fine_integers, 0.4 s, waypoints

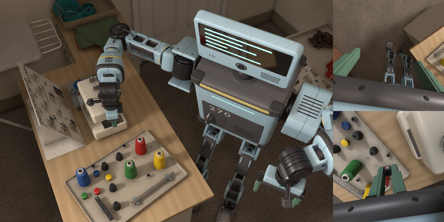R 299 -452 203, 1 1 -100, -77 -64 -1, 14. L 388 254 406, 1 -1 -100, 7 -100 1, 110. Base. Camera 961 176 1430, -54 -30 -79, -50 87 1
29949,-45153,20271,-28363,13255,-81,1408,38819,25438,40628,31275,1077,86,11000,0,0,0

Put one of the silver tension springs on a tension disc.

25984,-52242,25970,-28538,13026,3,851,38824,25438,40626,31280,1079,87,11000,-1,1,0
